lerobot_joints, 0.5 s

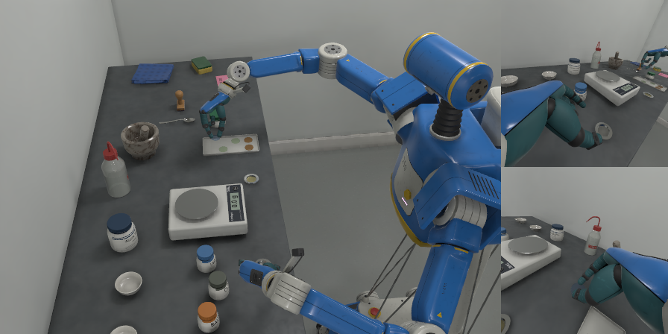R joints 65 79 -63 75 127 -48 -7, 673 -338 121, -1 48 -88, 97 22 10, 6, tips 15 29 125, 17 56 126, 6 44 66. L joints 26 52 -4 99 96 -71 22, 562 211 96, -22 -72 -65, -96 29 1, 40, tips 15 -9 124, 15 -85 126, 6 -43 74. Torso joints 567. Base. Camera 616 1101 1176, -3 -77 -64, -100 7 -3
{"right_j1.pos": 65.3, "right_j2.pos": 78.6, "right_j3.pos": -62.6, "right_j4.pos": 74.7, "right_j5.pos": 127.1, "right_j6.pos": -48.0, "right_j7.pos": -7.1, "right_grip.pos": 6, "right_thumb_x.pos": 14.7, "right_thumb_y.pos": 29.1, "right_thumb_z.pos": 124.9, "right_index_x.pos": 16.5, "right_index_y.pos": 56.3, "right_index_z.pos": 125.7, "right_middle_x.pos": 6.5, "right_middle_y.pos": 43.9, "right_middle_z.pos": 65.8, "left_j1.pos": 25.6, "left_j2.pos": 52.2, "left_j3.pos": -4.3, "left_j4.pos": 99.3, "left_j5.pos": 96.2, "left_j6.pos": -70.7, "left_j7.pos": 22.4, "left_grip.pos": 42, "left_thumb_x.pos": 14.6, "left_thumb_y.pos": -8.9, "left_thumb_z.pos": 124.4, "left_index_x.pos": 14.9, "left_index_y.pos": -84.9, "left_index_z.pos": 125.6, "left_middle_x.pos": 6.2, "left_middle_y.pos": -43.5, "left_middle_z.pos": 74.1, "t1.pos": 566.9, "forward.pos": 0.0, "left.pos": 0.0, "turn_left.pos": 0.0}

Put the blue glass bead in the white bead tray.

{"right_j1.pos": 60.7, "right_j2.pos": 74.0, "right_j3.pos": -59.0, "right_j4.pos": 61.2, "right_j5.pos": 130.5, "right_j6.pos": -52.6, "right_j7.pos": -18.3, "right_grip.pos": 0, "right_thumb_x.pos": 16.0, "right_thumb_y.pos": 35.9, "right_thumb_z.pos": 122.9, "right_index_x.pos": 17.3, "right_index_y.pos": 50.7, "right_index_z.pos": 123.9, "right_middle_x.pos": 6.5, "right_middle_y.pos": 43.9, "right_middle_z.pos": 66.8, "left_j1.pos": 25.6, "left_j2.pos": 52.2, "left_j3.pos": -4.3, "left_j4.pos": 99.2, "left_j5.pos": 96.2, "left_j6.pos": -70.8, "left_j7.pos": 22.3, "left_grip.pos": 42, "left_thumb_x.pos": 14.5, "left_thumb_y.pos": -9.0, "left_thumb_z.pos": 124.4, "left_index_x.pos": 15.0, "left_index_y.pos": -85.2, "left_index_z.pos": 125.6, "left_middle_x.pos": 6.2, "left_middle_y.pos": -43.5, "left_middle_z.pos": 74.7, "t1.pos": 566.9, "forward.pos": 0.0, "left.pos": 0.0, "turn_left.pos": 0.0}
